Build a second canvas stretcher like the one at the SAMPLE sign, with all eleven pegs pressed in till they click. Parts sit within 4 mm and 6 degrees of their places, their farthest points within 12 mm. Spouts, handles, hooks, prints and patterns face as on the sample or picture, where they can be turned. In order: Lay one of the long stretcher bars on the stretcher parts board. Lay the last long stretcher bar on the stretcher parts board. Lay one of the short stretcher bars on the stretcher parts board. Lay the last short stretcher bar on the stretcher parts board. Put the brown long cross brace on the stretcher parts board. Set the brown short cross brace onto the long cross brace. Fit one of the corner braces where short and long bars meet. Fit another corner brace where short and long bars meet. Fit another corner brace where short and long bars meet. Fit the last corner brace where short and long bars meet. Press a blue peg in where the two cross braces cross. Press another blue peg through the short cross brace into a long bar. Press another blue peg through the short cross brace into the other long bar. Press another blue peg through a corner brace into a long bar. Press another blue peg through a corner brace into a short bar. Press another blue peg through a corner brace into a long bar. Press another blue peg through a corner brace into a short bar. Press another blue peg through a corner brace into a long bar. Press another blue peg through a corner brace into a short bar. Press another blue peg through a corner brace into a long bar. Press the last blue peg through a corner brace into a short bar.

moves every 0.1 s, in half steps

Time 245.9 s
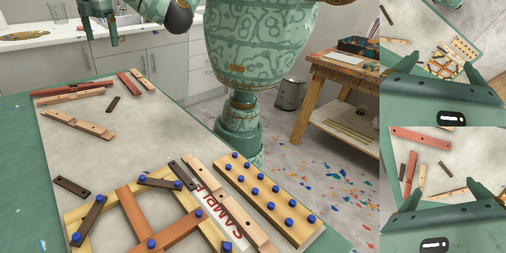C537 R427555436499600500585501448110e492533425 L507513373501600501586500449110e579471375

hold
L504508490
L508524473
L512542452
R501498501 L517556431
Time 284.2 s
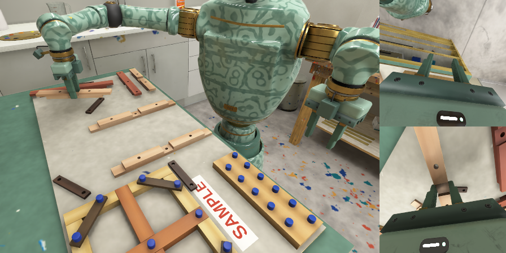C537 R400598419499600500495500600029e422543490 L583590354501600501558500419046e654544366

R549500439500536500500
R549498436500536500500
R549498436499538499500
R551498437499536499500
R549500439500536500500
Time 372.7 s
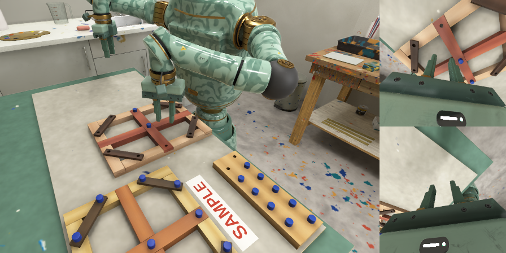C537 R414582482499600500518500598036e396539551 L485598382500600501401499516030e554556370

L575500431
L576500432
L578500431499500499500
L576500429
L575498431
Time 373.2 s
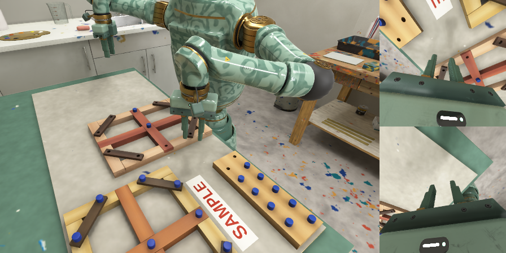C537 R414582482499600500518500598036e396539551 L506598363500600501401500516030e575557371

L576498432
L575498434
L576502432
L572504434499500499500
L565510440
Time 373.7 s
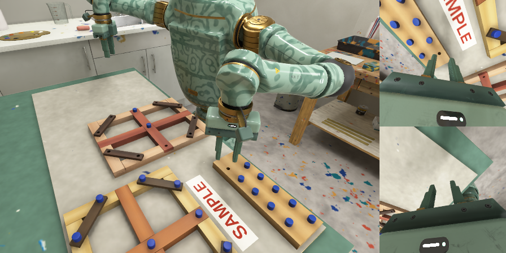C537 R414582482499600500518500598036e396539551 L526599344500600501401500516030e589557376

L553516452
L537518467
L524516479
L510508490
L503502497
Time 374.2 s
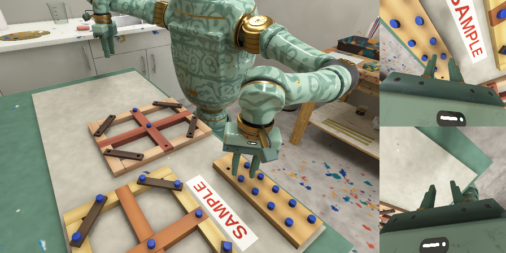C537 R414582482499600500518500598036e396539551 L534603337500600501401500516030e593558378

L500498500
hold
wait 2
L500510500
L499518501
L499520501
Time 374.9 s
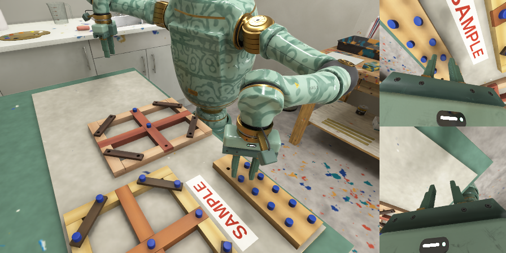C537 R414582482499600500517500598036e396539551 L533605337500600501401500516030e593558378

L500518500
L500510500
L500502500
hold
L500498500500500500470
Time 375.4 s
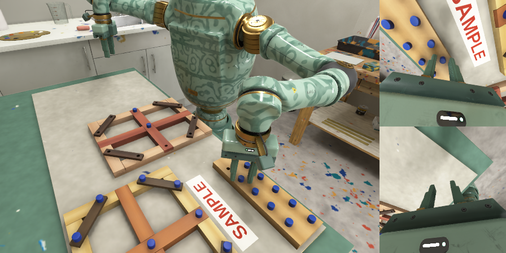C537 R414582482499600500518500598036e396539551 L533607337500600501401500516030e593559378

hold
hold
L501500501
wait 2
L501482501
L500462503
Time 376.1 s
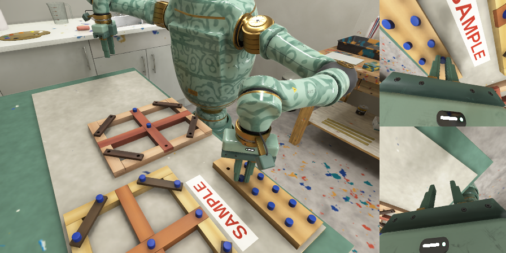C537 R414582482499600500518500598036e396539551 L533606337500600501401500516013e593559378

L496444504
L489440508
L460460525
L430482542
L414494555
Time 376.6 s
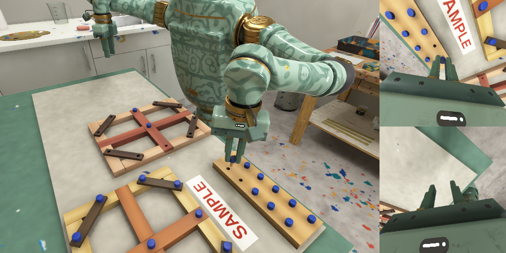C537 R414582482499600500518500598036e396539551 L525595342501600500401501516013e587556375

L410498556501500501500
L411500555
L413498556
L413498556
L413502553
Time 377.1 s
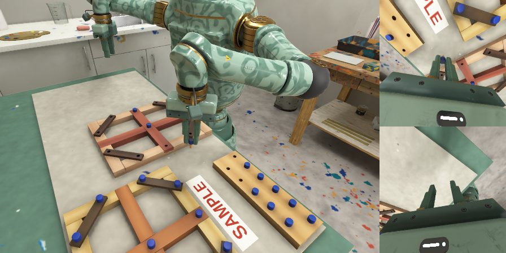C537 R414582482499600500517500598036e396539551 L500594358501600501401500516013e570556370

L424514548
L437524538
L460526525
L477522517
L491512508
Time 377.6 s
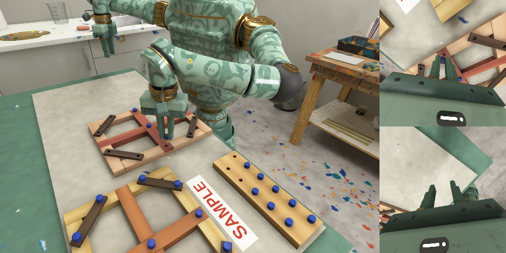C537 R414582482499600500517500598036e396539551 L485600367501600501401500516013e557559370

L497504503
hold
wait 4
L501500501
L501506501
L501510501
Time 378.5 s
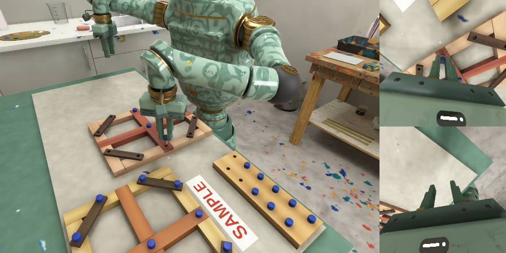C537 R414582482499600500518500598036e396539551 L485601367500600501401500516013e556559370

L500510500
L500510500
L501510501
L501510501
L501510499
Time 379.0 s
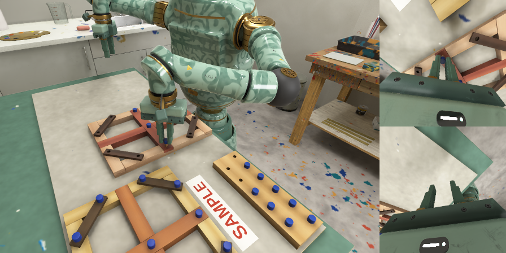C537 R414582482499600500518500598036e396539551 L485604367500600501401500516013e557561370

L501512499
L501514501
L501514501
L501512501
L501516501
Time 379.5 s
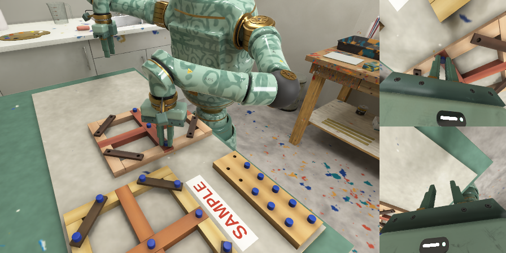C537 R414582482499600500518500598036e396539551 L485606367500600500401500516013e557563371

L501520501
L501518501
L501514501
hold
hold
L501506501
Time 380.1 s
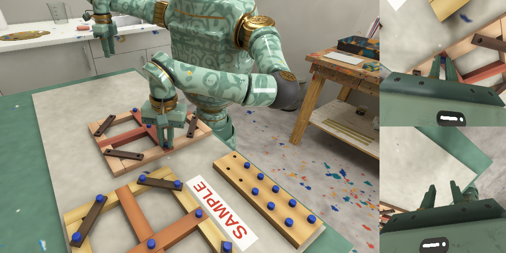C537 R414582482499600500518500598036e396539551 L485607367500600500401500516013e557563371

L501500501501500499516
hold
hold
hold
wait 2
L501476501
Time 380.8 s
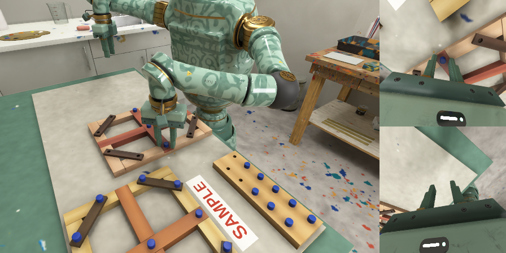C537 R414582482499600500518500598036e396539551 L485607367500600501401500516029e557563371

L507454499
L538456488
L573470477
L594484468
L600494465
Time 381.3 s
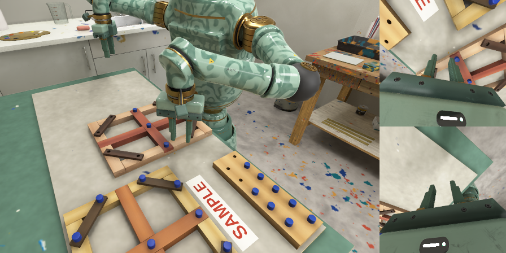C537 R414582482499600500517500598036e396539551 L498599362500600501401500516029e569557370

L601498467
L601500467
L601500467
L601502467
L591510471
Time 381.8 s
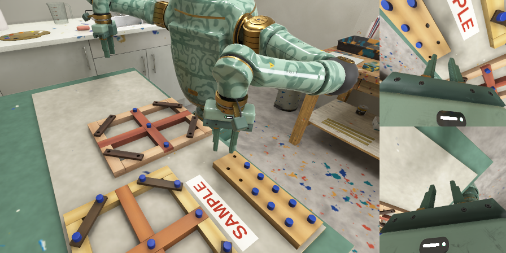C537 R414582482499600500518500598036e396539551 L526599352500600501401499516029e594556378

L574516476499500499500
L553518483
L534514489
L517508495
hold
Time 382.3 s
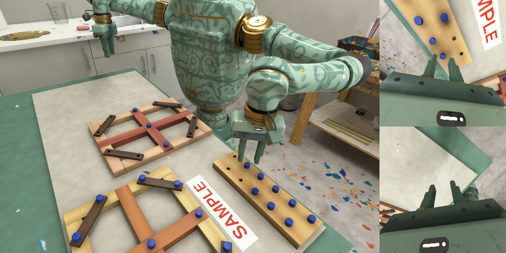C537 R414582482499600500518500598036e396539551 L539603348500600501401500516029e603554383

L500500500
hold
hold
L500508500
L500518500
L500522500
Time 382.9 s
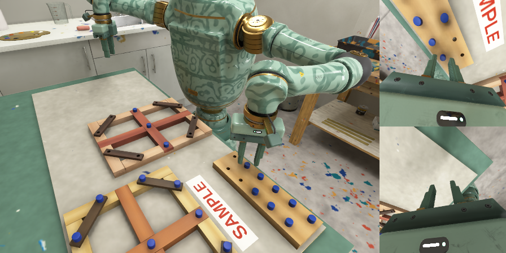C537 R414582482499600500517500598036e396539551 L539605348500600500401500516029e603555383

L500518500
L500510500
hold
hold
L501498501500500500471
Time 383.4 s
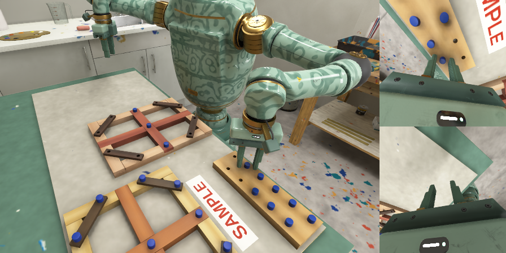C537 R414582482499600500518500598036e396539551 L539608348500600501401500516029e603555383

hold
hold
hold
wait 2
L500482500
L500462500
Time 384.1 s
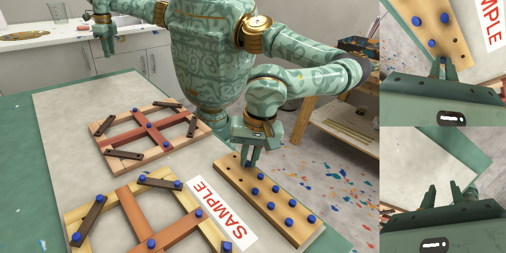C537 R414582482499600500518500598036e396539551 L539605348500600500401500516014e603555383

L497446503
L489440508
L457458522
L427482537
L411496543
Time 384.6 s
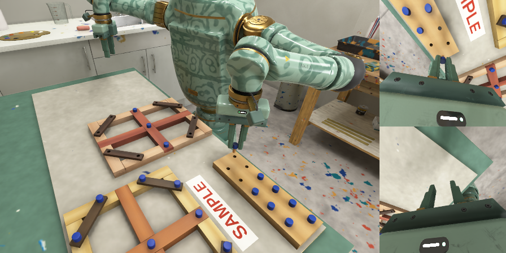C537 R414582482499600500518500598036e396539551 L528594353500600500401500516014e596554379

L407498548
L407498548501500501500
L407500548
L406500546
L404498548
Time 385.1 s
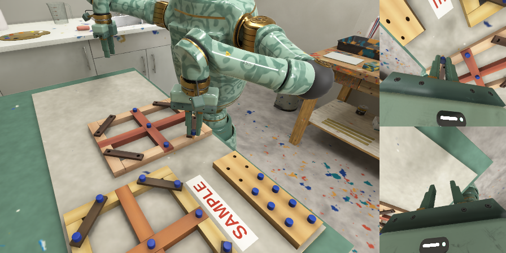C537 R414582482499600500518500598036e396539551 L502595367501600501401501516014e575556371

L407498548
L409500546
L407500548
L407498548
L407498548
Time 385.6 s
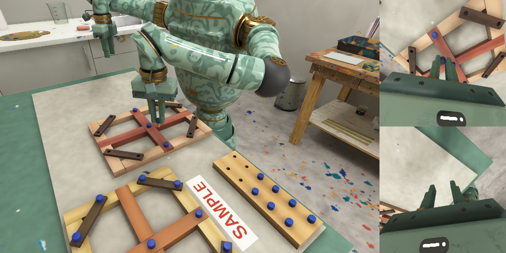C537 R414582482499600500518500598036e396539551 L476594380501600501401501516014e549555370

L406498546
L407498545500500503500
L409500546
L406500546e410504542
L409500543e411506549
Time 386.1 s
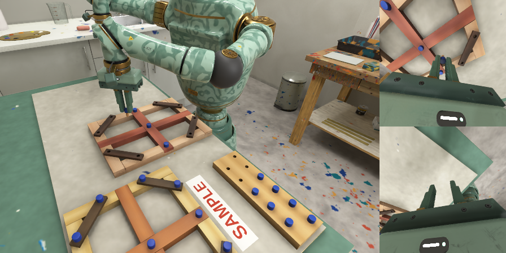C537 R414582482499600500518500598036e396539551 L450594393501600501401501516014e523553379

L419508539
L433514534
L453518523
L471518514
L487512504
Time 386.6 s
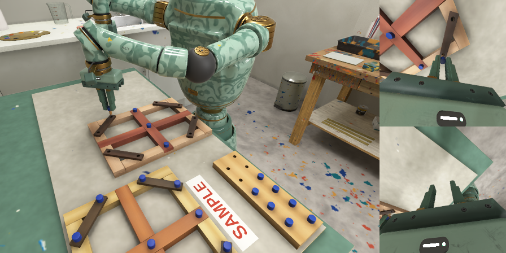C537 R414582482499600500517500598036e396539551 L436598400500600501401500516014e507556390

L497502500
hold
L501500501
hold
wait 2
L501500499
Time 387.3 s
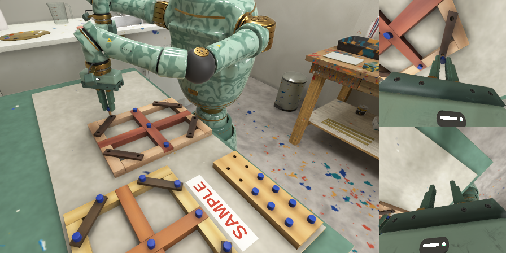C537 R414582482499600500518500598036e396539551 L436599400500600501401500516014e507556390

L501504499
L501508501
L501510501
L501510501
L501508501
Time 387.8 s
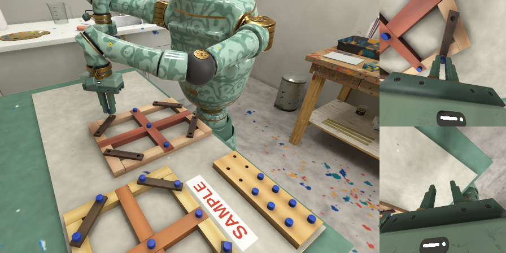C537 R414582482499600500518500598036e396539551 L436601400500600501401500516014e507558390

L500508500
L500508500
L501508501
L501512501
L501514501
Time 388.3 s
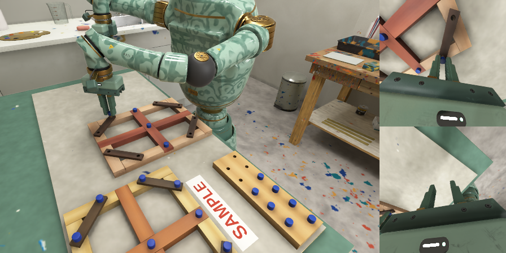C537 R414582482499600500518500598036e396539551 L436604400500600501401500516014e507559390

L503516500
L503512500
L503516500
L500518500
L501522499
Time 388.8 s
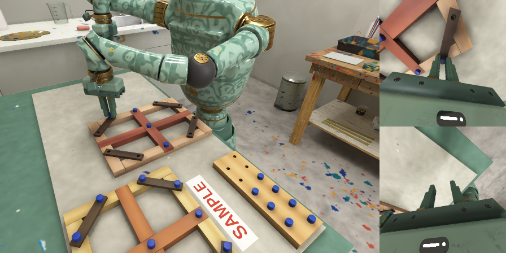C537 R414582482499600500518500598036e396539551 L436605400500600501401499516014e507560390

hold
L503518500
hold
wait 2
L501516499
L501520499
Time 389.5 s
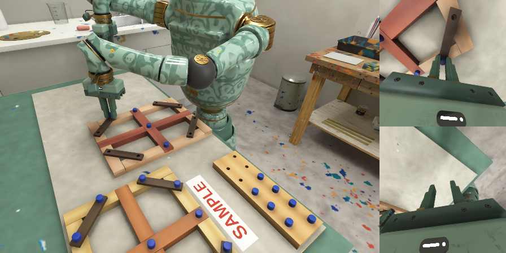C537 R414582482499600500518500598036e396539551 L436606400499600501401499516014e508561390

hold
hold
L503510500
L503502500501500499510
L503500500501500499508
hold
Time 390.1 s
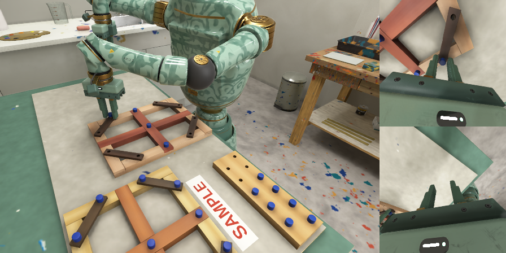C537 R414582482499600500518500598036e396539551 L436606400500600501401500516021e508561390

L501498501
hold
L499488501
L501478501
L501478501
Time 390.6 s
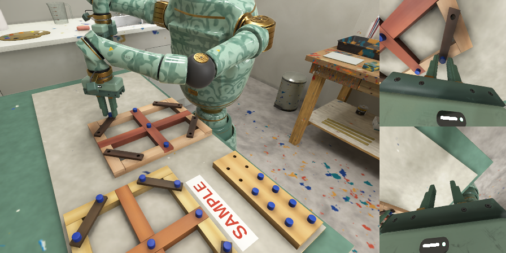C537 R414582482499600500518500598036e396539551 L436604400500600501401500516022e507559390

L501482501
L501490501
hold
hold
L500500500499500499479
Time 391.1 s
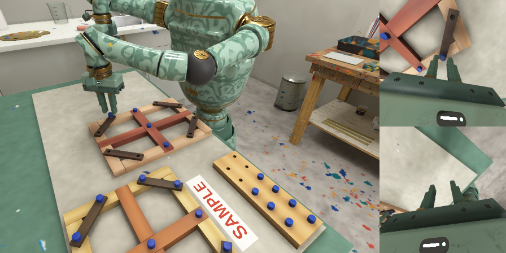C537 R414582482499600500518500598036e396539551 L436601400500600501401500516022e507558390

hold
hold
hold
L501502501
L501510501
L500516500
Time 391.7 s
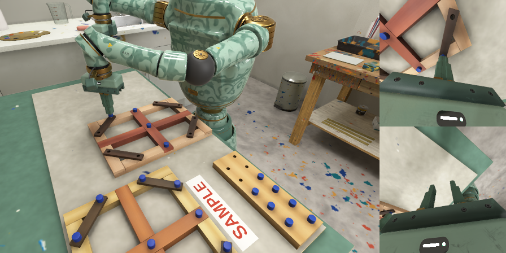C537 R414582482499600500518500598036e396539551 L436602400501600501401501516000e507558390

L501522499
L501530499
L501534499
L501532499
hold
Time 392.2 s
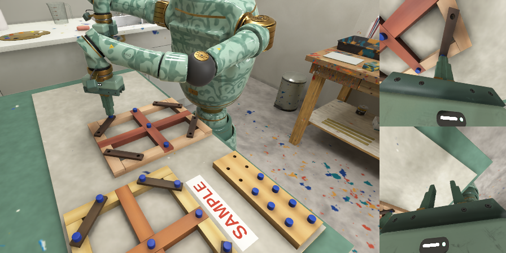C537 R415582483499600500518500598036e396539551 L436603400500600500401500516000e507559391

hold
L501510499
L507490496501500499529
L537476481
L567468466
